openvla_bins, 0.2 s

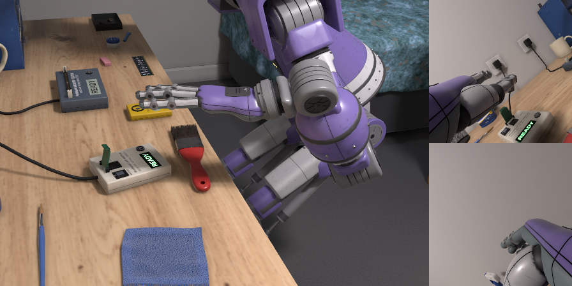R -178 -442 972, 16 71 -68, -97 -3 -26, 96, tips 15 -12 123, 21 106 124, 4 106 125, -13 107 122. L -42 -10 902, -57 70 43, 82 51 26, 48, tips 68 -88 86, 34 -146 93, 6 -157 97, -23 -148 93. Camera 533, 3 -86 -50

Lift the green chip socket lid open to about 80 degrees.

128 128 128 128 128 128 255 128 128 128 128 128 128 128 128 128 128 128 128 130 123 125 129 127 130 127 128 128 128 128 128 128 128 128 128 128 128 128
